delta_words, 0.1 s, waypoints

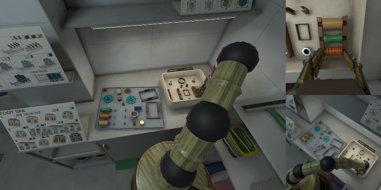R 474 829 615, 0 100 0, 99 0 15, 68. Base. Camera 1738, 0 81 59, 100 0 0

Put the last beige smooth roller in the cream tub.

R left 17 up 41 near 5 tipaway 0 open 4 B500500500
